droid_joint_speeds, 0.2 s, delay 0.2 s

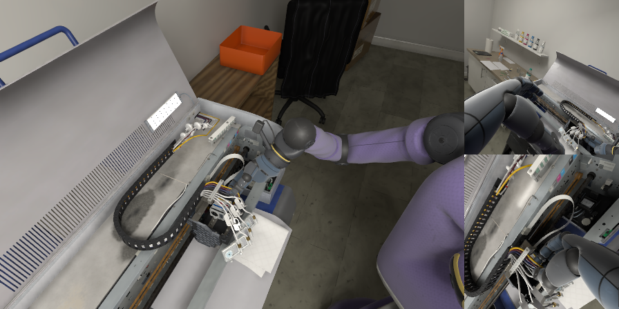R joints 15 43 12 128 43 -93 152, 490 -392 11, 84 45 -31, 0 -56 -83, 1, tips 17 32 105, 26 49 106, 7 49 106. L joints 87 30 -38 133 -117 89 -59, 395 32 274, 10 -88 -46, -99 -13 4, 83, tips 17 11 104, 26 -92 107, 7 -92 107. Torso joints 372. Camera 642 16 585, -23 -65 -72, -94 33 0

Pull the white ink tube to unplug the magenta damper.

[0.28, -0.01, 0.03, -0.22, 0.46, -0.40, 0.21, 1.00, 0.000, 0.000, 0.000, 0.000, 0.000, 0.000, 0.000, 0.000, 0.000, 0.00, 0.00, 0.00, 0.01, 0.00, 0.01, 0.01, 0.00, 0.000, 0.000, 0.000, 0.000, 0.000, 0.000, 0.000, 0.000, 0.000, 0.000]
